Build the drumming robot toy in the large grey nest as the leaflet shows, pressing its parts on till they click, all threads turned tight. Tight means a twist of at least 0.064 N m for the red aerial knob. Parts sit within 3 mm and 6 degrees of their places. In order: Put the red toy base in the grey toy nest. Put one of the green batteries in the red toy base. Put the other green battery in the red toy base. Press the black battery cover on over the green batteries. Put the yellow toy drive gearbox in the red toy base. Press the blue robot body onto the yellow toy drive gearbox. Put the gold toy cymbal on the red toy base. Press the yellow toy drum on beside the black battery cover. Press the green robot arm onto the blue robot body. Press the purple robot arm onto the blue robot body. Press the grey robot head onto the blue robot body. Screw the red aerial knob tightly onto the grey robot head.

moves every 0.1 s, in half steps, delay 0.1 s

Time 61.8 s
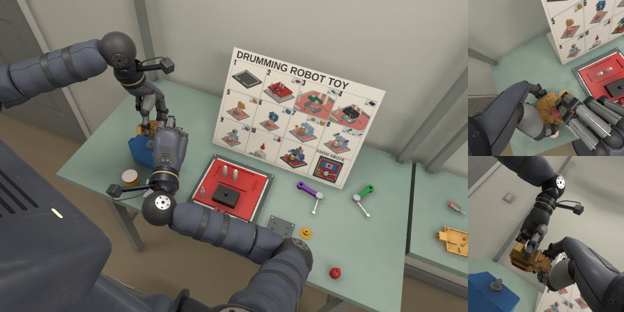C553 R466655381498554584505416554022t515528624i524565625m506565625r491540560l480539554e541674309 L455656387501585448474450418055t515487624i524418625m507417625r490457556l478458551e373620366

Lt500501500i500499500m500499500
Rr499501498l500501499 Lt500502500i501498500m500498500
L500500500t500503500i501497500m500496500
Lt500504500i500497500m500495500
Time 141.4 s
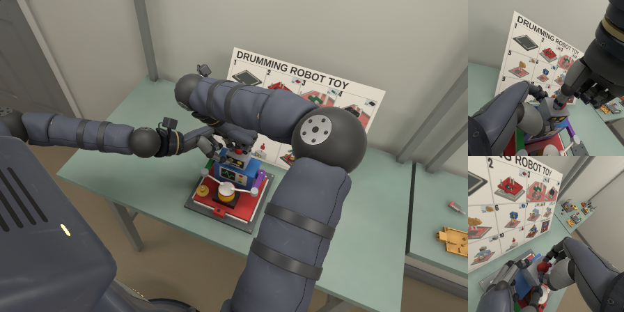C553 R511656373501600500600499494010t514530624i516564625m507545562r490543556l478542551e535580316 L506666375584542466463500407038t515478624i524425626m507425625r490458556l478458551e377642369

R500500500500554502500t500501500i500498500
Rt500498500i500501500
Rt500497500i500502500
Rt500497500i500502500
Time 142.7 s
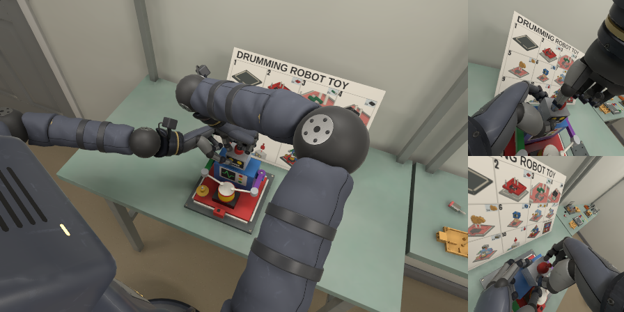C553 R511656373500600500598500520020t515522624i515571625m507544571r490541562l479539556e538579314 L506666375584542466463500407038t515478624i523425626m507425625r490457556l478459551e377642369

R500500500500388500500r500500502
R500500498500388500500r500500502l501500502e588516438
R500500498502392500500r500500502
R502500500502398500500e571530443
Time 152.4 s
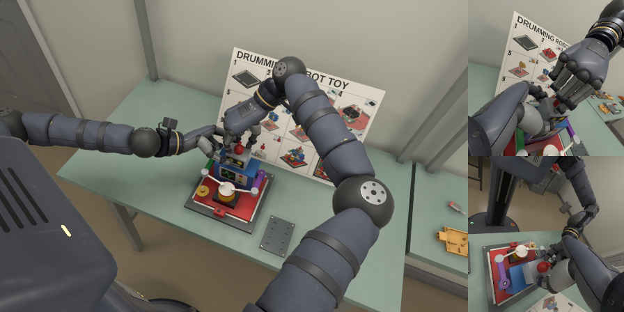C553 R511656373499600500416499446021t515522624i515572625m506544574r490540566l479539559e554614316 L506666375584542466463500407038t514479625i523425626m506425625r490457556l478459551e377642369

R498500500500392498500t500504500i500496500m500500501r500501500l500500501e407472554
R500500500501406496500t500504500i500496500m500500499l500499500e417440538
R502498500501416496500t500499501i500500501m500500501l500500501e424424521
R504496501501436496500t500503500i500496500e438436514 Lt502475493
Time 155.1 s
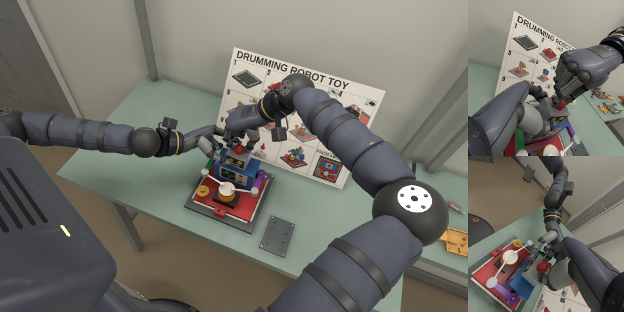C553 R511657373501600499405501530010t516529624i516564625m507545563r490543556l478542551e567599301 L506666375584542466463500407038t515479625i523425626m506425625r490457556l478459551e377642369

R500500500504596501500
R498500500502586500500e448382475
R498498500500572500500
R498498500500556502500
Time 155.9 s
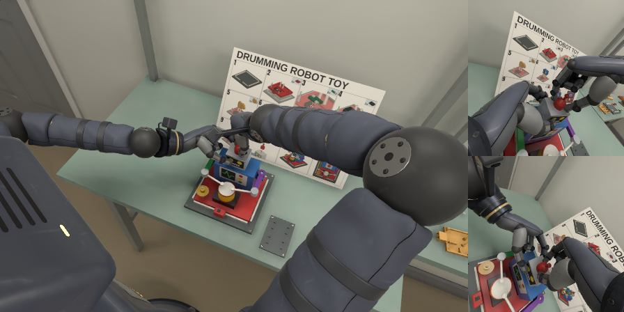C553 R511657373500600500475500597010t515529624i516563625m507545563r490543556l478542551e548562292 L506666375584542466463500407038t515479625i523425626m506425625r490457556l478459551e377642369

R500498500500552500500e460480508
R500498500500562500500e469490514
R500498500502568500500e488506520
R500500502502580500500t502515496i501486496e499524533
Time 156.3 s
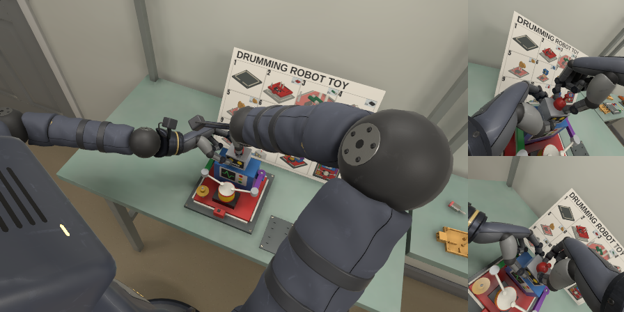C553 R511657373501600500515500599010t515529624i516563625m507545563r490543556l478542551e540559294 L506666375584542466463500407038t515479625i523425626m506425625r490457556l478459551e377642369

R500500502500598502500e500542549
R500498502500610502500e499560563
R500498502500612500500e497576573
R500500500500612500500e491584574
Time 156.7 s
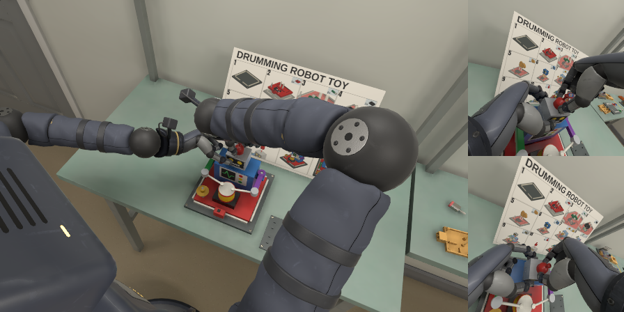C553 R511657373500600501582499557011t515528624i515563626m507545562r490543556l478542551e540571307 L506666375584542466463500407038t515479625i523425626m506425625r490457556l478459551e377642369

R500500498500614502500
R498500498498614502500
R498500500498612500500t502513496i502488496
R498498500498580500500t501506499i501494499e456520528
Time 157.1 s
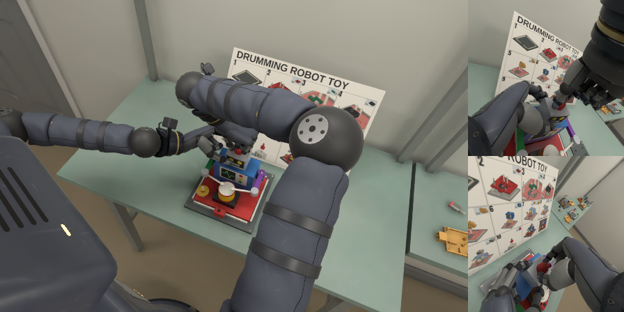C553 R511657373500600501599500488010t515529624i515563626m507545562r490543556l478542551e535580317 L506666375584542466463500407038t515479625i523425626m506425625r490457556l478459551e377642369

R498498500500536502500t500499500i500500499
Rt500498500i500501500
Rt500496500i500502500
R500500500t500496500i500503500
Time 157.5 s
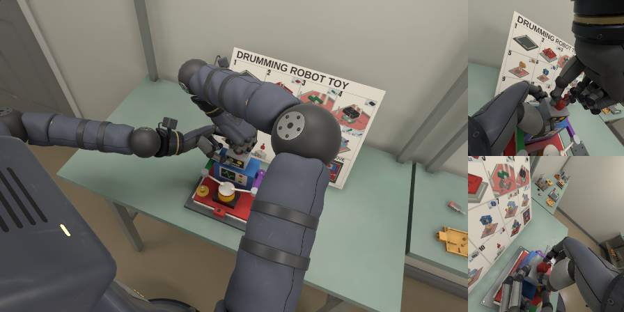C553 R511656373500600500593500462013t515527624i515565626m507545562r490543556l478542551e529583320 L506666375584542466463500407038t515479625i523425626m506425625r490457556l478459551e377642369

hold
Rt500499500
R500500498500498500500i500502500m500499505r500498504l500498504
R502500500500468500500t500498500i500504500m500499506l500499503
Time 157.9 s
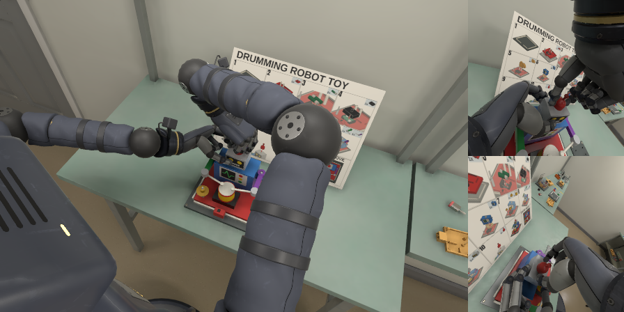C553 R511656373500600500593500463018t515524624i515568626m507545563r490543556l478542551e529583320 L506666375584542466463500407038t515479625i523425626m506425625r490457556l478459551e377642369

R502500500500424500500m500500506r500498507l501498506
R500500498500396500500m500500506r500500504l501499503
R500500498500388500500m499500506r500500503l500500502e576490456
R500498500500388500500r500500502l500500502
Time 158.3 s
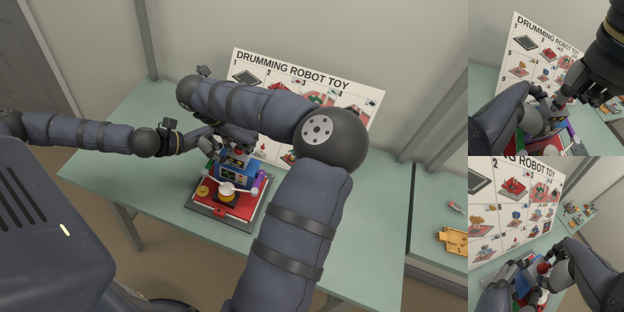C553 R511657373500600500598500519021t514522624i515572626m507544571r490541562l479539556e536579315 L506666375584542466463500407038t515479625i523425626m506425625r490457556l478459551e377642369

R500500500500388500500r500500502
R500500500502388500500m500500501r500500502e584506438
R500500498502388500500r500500502l500500502
R500500498500394500500e578526438
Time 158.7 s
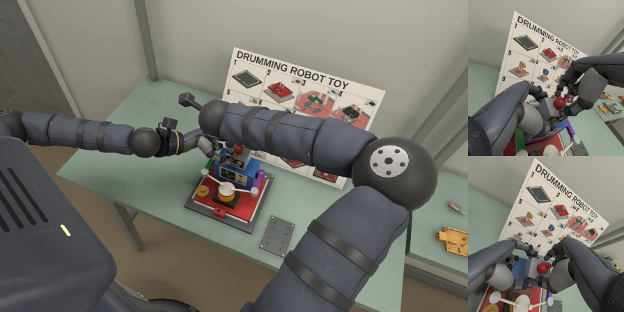C553 R511656373500600500543500590021t514522624i515572626m506543574r490541565l478539558e558581301 L506666375584542466463500407038t515479625i523425626m506425625r490457556l478459551e377642369

R502500498500402500500r500499501
R502500500500410500500r500499501l501500501
R502500502500418502500e539532471
R502500502500426502500
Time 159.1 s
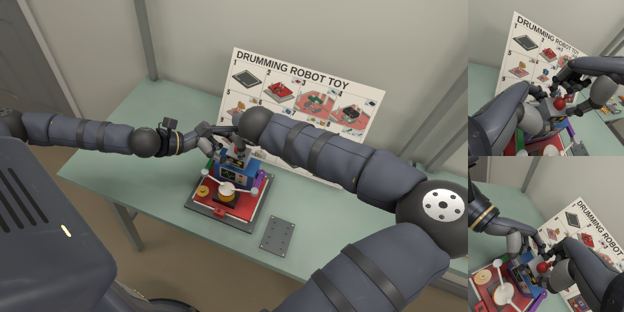C553 R511656373501600500477500597021t514522624i515572626m506543574r490540566l479539560e569588292 L506666375584542466463500407038t515479625i523425626m506425625r490457556l478459551e377642369

R502500502500428500500
R500502500500426500500e528584504
R500502500500422500500
R504502499500418500500
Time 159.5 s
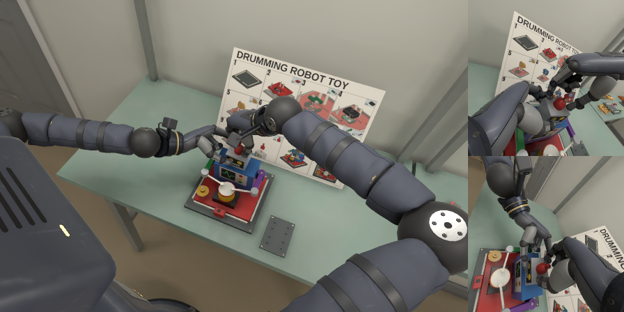C553 R511657373500600500430500572021t514522624i515572626m506543574r490540566l479539560e574602293 L506666375584542466463500407038t515479625i523425626m506425625r490457556l478459551e377642369

R500500500500410500500
R498500500500404500500
R498500500500396500500e452532566
R500500500500390500500
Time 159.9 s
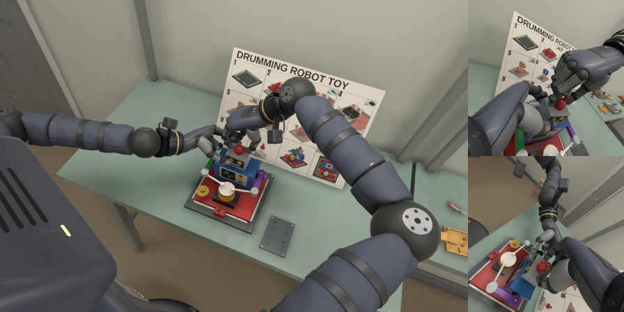C553 R511656373500600500402500520021t514522624i515572626m506543574r490540566l479539560e571611300 L506666375584542466463500407038t515479625i523425626m506425625r490457556l478459551e377642369

R500500500500388500500e420508580
R498502500500386498500i500499500
R500502500500386498500t501504500i500494499r500500499l500500499
R500500500500390498500t501503500i500496500r499500500e407484556
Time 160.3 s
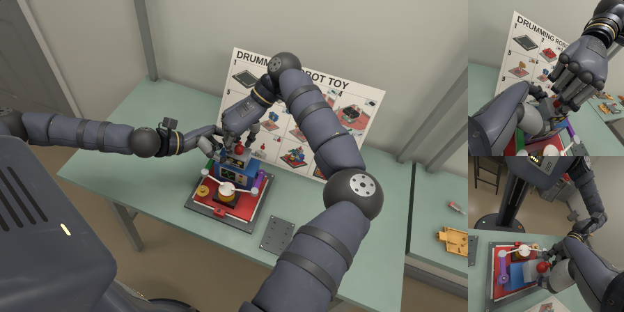C553 R511657373499600500419499442021t514522624i515572626m506543574r490540566l479539560e555614315 L506666375584542466463500407038t515479625i523425626m506425625r490457556l478459551e377642369

R500500500500402498500r500500499e417448538
R500498498501414496500t501507499i501493499m500500498r500500498l500500499e423422525
R502496498501428496500t500503500i500495500m500500501r500500501l500500501e434428515
R504496501500458498500t500503500i500495500m500500501r500500501l500500501
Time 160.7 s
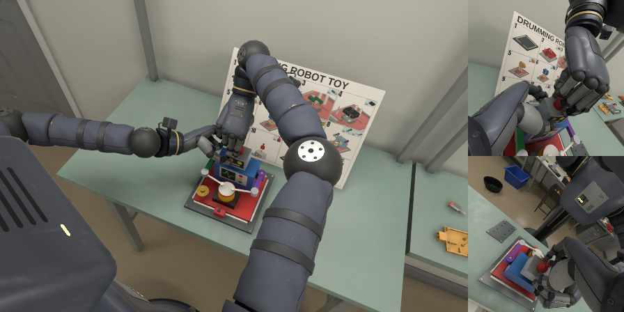C553 R511656373500600500480500402012t516528624i516565625m506543573r490540565l479539559e534602325 L506666375584542466463500407038t515479625i523425626m506425625r490457556l478459551e377642369

Rt499500500i500499500m500500501
Rt500506499i501493498m500500498r500501498l500500499
Rt501511497i502488496m500500497r500500497l501500497
Rt501512497i501487496m500500497
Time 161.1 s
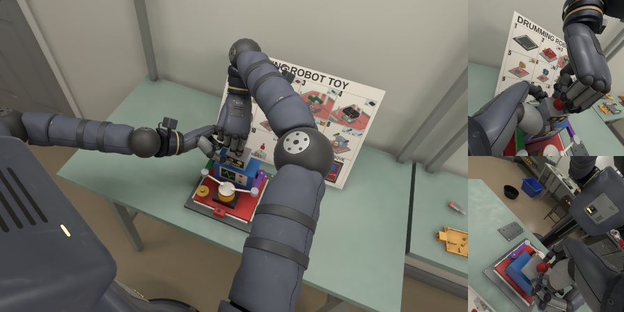C553 R511656373500600500486500401011t515529624i516565625m506543573r490540565l478539559e533601325 L506666375584542466463500407038t515479625i523425626m506425625r490457556l478459551e377642369

Rm500500497r500500497l501501497
R500500500500498500500t501505499i501492498m500500497r500500497
Rt500504499i501494498m500500497l500500498
Rm500500497r500500497l500500498
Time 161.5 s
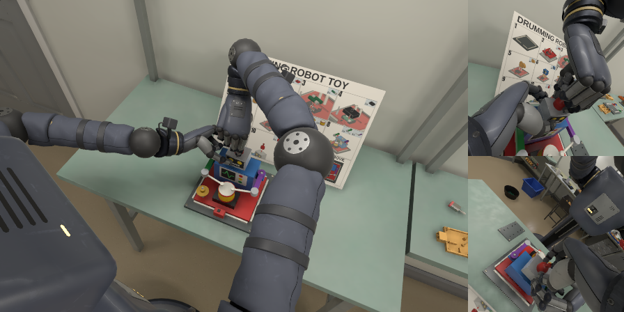C553 R511656373500600500487500401010t515529624i515565625m506544569r490540561l479540556e533601325 L506666375584542466463500407038t515479625i523425626m506425625r490457556l478459551e377642369

Rm500500497l500500498
R500500500500510500500i501493499m500500497r500501498l500501498
R500500500502550500500e527494489
R500502500502588500500
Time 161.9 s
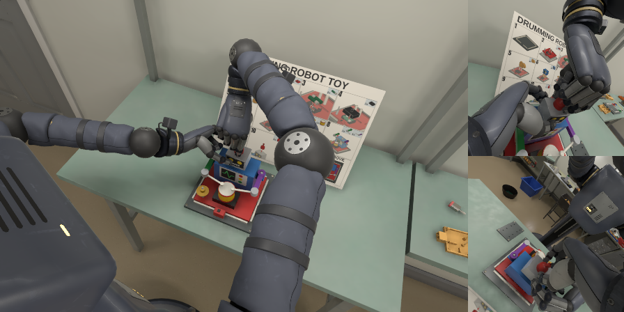C553 R511656373500600500480500402010t515529624i515565625m506544566r490541559l478541553e533601325 L506666375584542466463500407038t515479625i523425626m506425625r490457556l478459551e377642369

R500502498500606500500t501505499i501492498m500501500r500501499e583510464
R500500500500610502500t501506499i501491498m500501499l500500499e598520451
R502500500500610502500t501508498i501490497m500501498r500501498l500501498e602522439
R502500500500610500500t501510498i501489497
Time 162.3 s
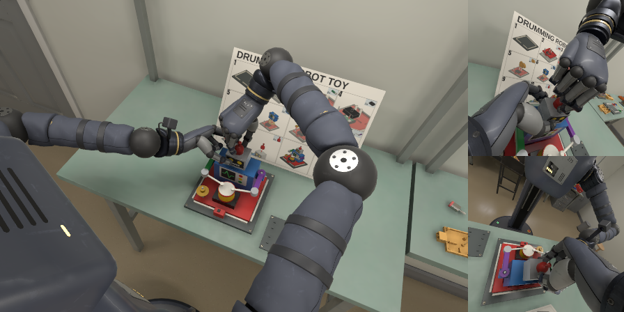C553 R511657373500600500418501443010t515529624i516564625m506544565r490542558l478541553e549602318 L506666375584542466463500407038t515479625i523425626m506425625r490457556l478459551e377642369

R500500500502610500500t501511497i501487496r499501498
R500500500502610500500t502512497i502486496e567466420
R500500500502610502500
R500500500502606502500e528434434
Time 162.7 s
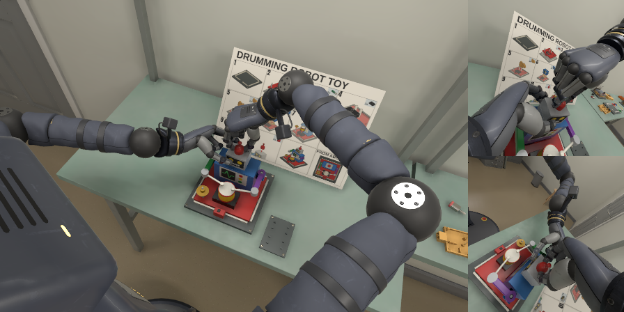C553 R511657373501600500402501520010t515529624i515564625m506545563r490542556l478542551e566600303 L506666375584542466463500407038t515479625i523425626m506425625r490457556l478459551e377642369

R500500500502596502500t501513497r500501500
R498500500502588500500e470398467
R498500502502576500500
R500498502500558502500
